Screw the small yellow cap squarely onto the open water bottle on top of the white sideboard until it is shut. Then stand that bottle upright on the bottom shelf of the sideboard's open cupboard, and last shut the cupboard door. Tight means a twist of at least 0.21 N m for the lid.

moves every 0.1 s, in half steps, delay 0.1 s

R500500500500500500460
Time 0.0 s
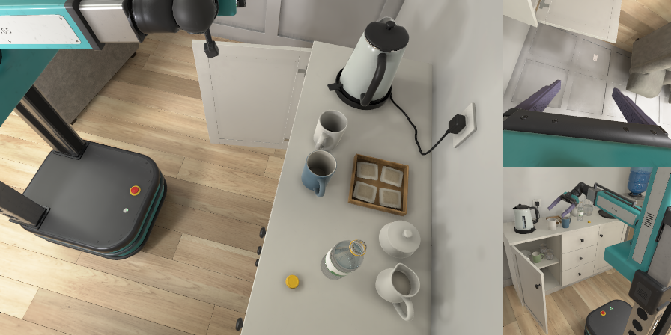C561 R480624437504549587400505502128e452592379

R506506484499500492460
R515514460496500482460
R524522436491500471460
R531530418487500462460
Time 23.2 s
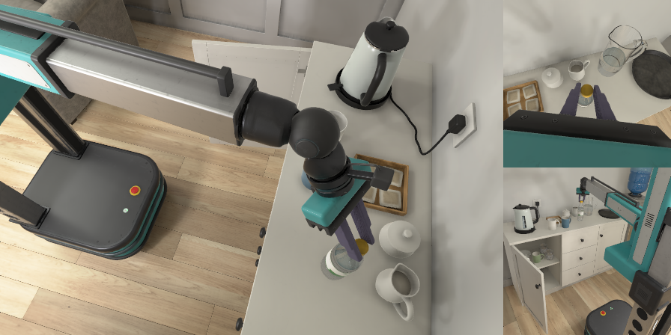C561 R554648286543580458429500429031e502594325

R499534498507550506500
R499534498506546504500
R499532498505540502500
R499530498505532502500
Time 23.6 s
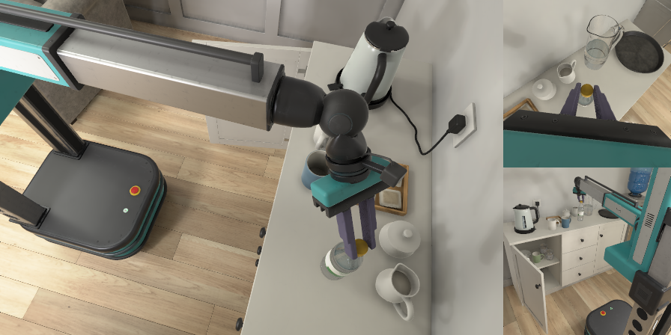C561 R553649286525581446409500458031e513594332

R500528500505522502500
R502528499503514503500
hold
R502528499
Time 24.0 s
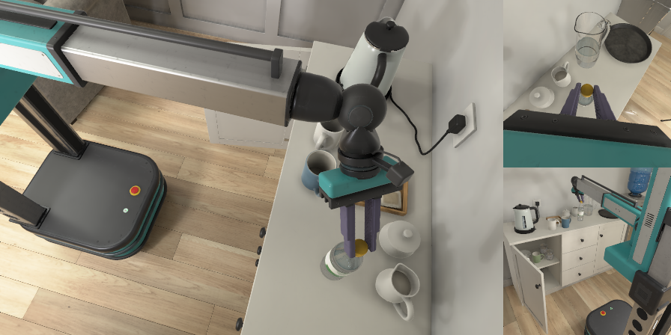C561 R553649286516581443403500474030e519594333

hold
R502528499505502502516
R502520499
R502508499
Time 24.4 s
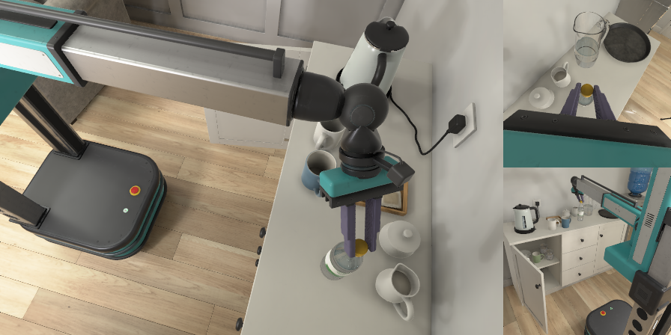C561 R553649286515581443403500475030e519594333

R502502499
R501500497503500501500
R499492498500490500500
R500488500500476500500
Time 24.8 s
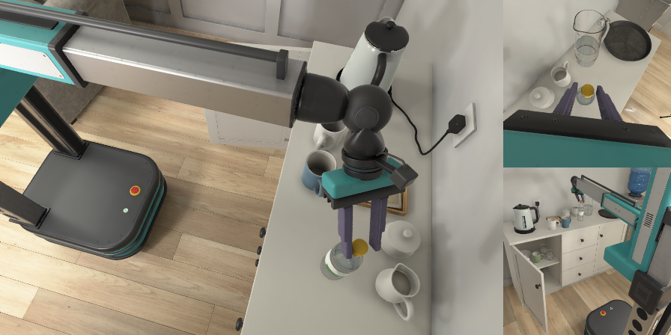C561 R553649286514582444403500475046e520593333

R501490502500458500500
R503494501500442500500
R503498503500434500500
R503500503502432499500
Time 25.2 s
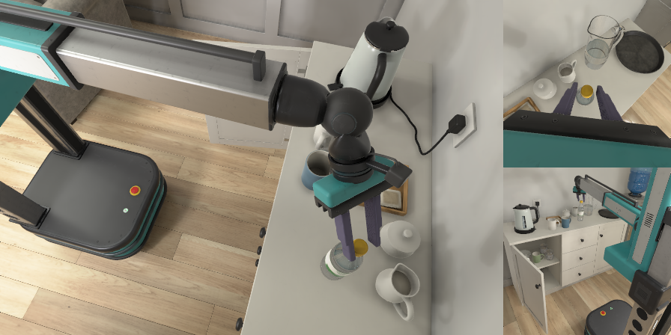C561 R554647286529582450414500449046e510592329

R503500503500438500500
R503500501500452500500
R501500502500468500500
hold
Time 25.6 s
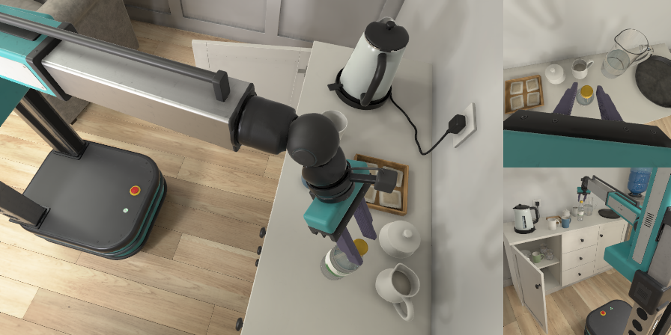C561 R554647286548582468444500417046e498592319

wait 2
R500500500500500500460
R500500500500500500460
R500500500500500500460
hold
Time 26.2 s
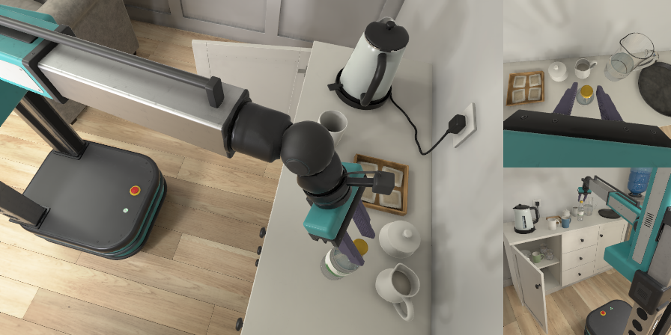C561 R554647287550582471449500414046e497592318

hold
R500500500500500500463
hold
hold
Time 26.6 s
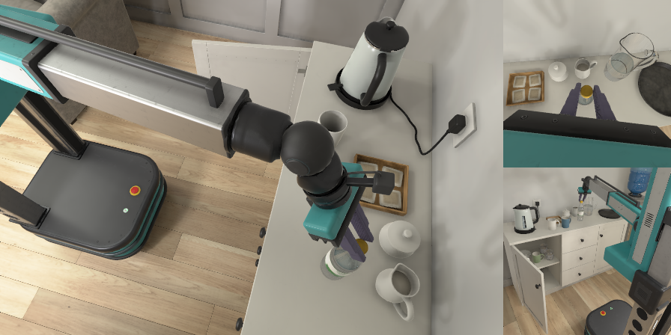C561 R554647287550582471449500414030e497592318

R500504500500502500500
R500510500500504500500
R500516500500506500500
R500522500501510502500
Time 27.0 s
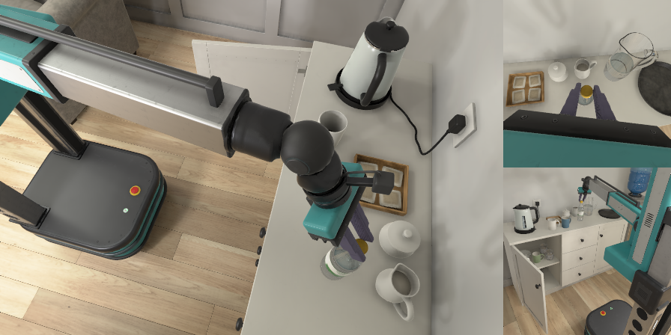C561 R554647287550582470448500414030e497592318

R500528500501518502500
R500534500502526504500
R500536500503534503500
R501538497506540504500
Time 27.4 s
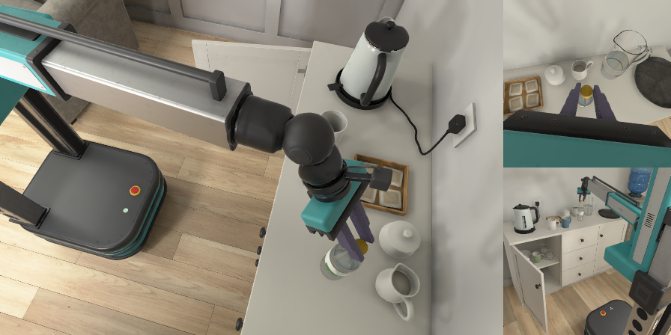C561 R554647286547580463439500421031e499593322

R501536497504544505500
R499530498504544505500
R499528498504542505500
R499526498503538503500
